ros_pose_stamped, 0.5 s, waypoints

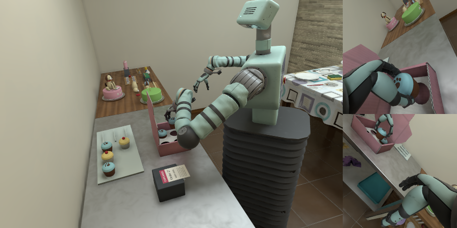R 408 -222 151, 0 1 -100, 71 70 0, 76, tips 12 -5 105, 18 83 105, 4 83 105. L 436 156 108, 0 -1 -100, -98 17 0, 51, tips 13 -7 104, 17 -71 106, 4 -71 105. Base. Camera -93 1066 713, 45 -76 -47, -88 -47 -9
right_pose: {position: {x: 0.4083, y: -0.2218, z: 0.1515}, orientation: {x: -0.387, y: -0.922, z: -0.002, w: 0.003}}
right_gripper: {position: 0.0758}
right_thumb: {thumb_x: 0.0124, thumb_y: -0.0052, thumb_z: 0.1046}
right_index: {index_x: 0.0179, index_y: 0.0834, index_z: 0.1049}
right_middle: {middle_x: 0.0038, middle_y: 0.0832, middle_z: 0.1049}
left_pose: {position: {x: 0.4359, y: 0.1556, z: 0.1076}, orientation: {x: 0.643, y: -0.766, z: 0.001, w: 0.004}}
left_gripper: {position: 0.0509}
left_thumb: {thumb_x: 0.0127, thumb_y: -0.0075, thumb_z: 0.1045}
left_index: {index_x: 0.0175, index_y: -0.0707, index_z: 0.1056}
left_middle: {middle_x: 0.0036, middle_y: -0.0712, middle_z: 0.1054}
base: {forward: 0.0000, left: 0.0000, turn_left: 0.000}

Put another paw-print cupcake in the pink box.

right_pose: {position: {x: 0.4081, y: -0.2216, z: 0.1516}, orientation: {x: -0.387, y: -0.922, z: -0.002, w: 0.003}}
right_gripper: {position: 0.0755}
right_thumb: {thumb_x: 0.0125, thumb_y: -0.0051, thumb_z: 0.1046}
right_index: {index_x: 0.0179, index_y: 0.0835, index_z: 0.1049}
right_middle: {middle_x: 0.0039, middle_y: 0.0834, middle_z: 0.1049}
left_pose: {position: {x: 0.4369, y: 0.1544, z: 0.0482}, orientation: {x: 0.646, y: -0.763, z: 0.000, w: -0.001}}
left_gripper: {position: 0.0354}
left_thumb: {thumb_x: 0.0127, thumb_y: -0.0115, thumb_z: 0.1045}
left_index: {index_x: 0.0175, index_y: -0.0683, index_z: 0.1056}
left_middle: {middle_x: 0.0036, middle_y: -0.0682, middle_z: 0.1054}
base: {forward: 0.0000, left: 0.0002, turn_left: -0.001}
